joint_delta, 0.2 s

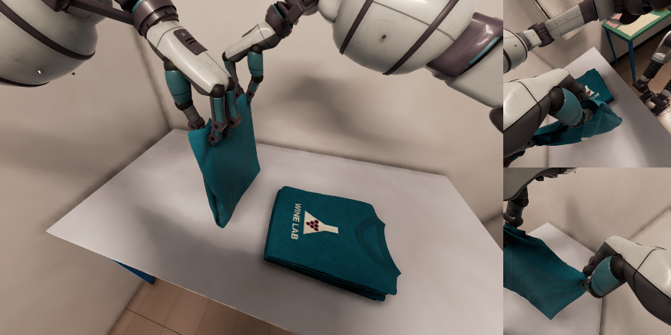R joints 126 27 -75 94 106 -67 -14, 702 111 383, 2 7 -100, 14 99 7, 0, tips 21 42 153, 31 63 155, 4 57 153. L joints 125 58 -67 123 124 -83 -28, 503 143 381, 1 8 -100, 14 99 8, 2, tips 21 -50 152, 31 -72 154, 6 -74 154. Torso joints 402. Base. Head 9 43. Camera 229 13 558, 72 11 -68, 15 -99 0

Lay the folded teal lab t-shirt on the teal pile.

R501529508523514497502500t504535486i497475488m503493495 L513471501505501500534498t504470486i498521491m500509496 T504 B500500500 E500500
